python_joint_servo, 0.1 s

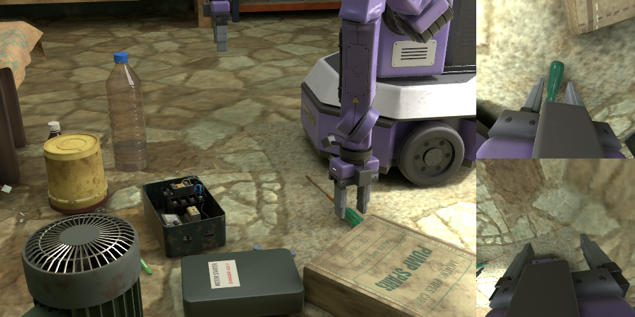R joints 127 44 58 108 85 93 -154, 477 -178 284, 0 0 -100, 0 -100 0, 94. L joints 135 34 -25 136 19 13 38, 245 383 32, 0 1 -100, 97 23 0, 44. Torso joints 12. Camera 619 1444 661, -11 -90 -42, -99 12 -1
right.servo_j([2.213, 0.764, 1.005, 1.880, 1.491, 1.628, -2.687])
right.gripper.move(0.094)
left.servo_j([2.360, 0.586, -0.429, 2.380, 0.329, 0.221, 0.664])
left.gripper.move(0.044)
torso.move(0.012)

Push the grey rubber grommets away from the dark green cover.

left.servo_j([2.435, 0.445, -0.462, 2.351, 0.415, 0.031, 0.711])
left.gripper.move(0.084)
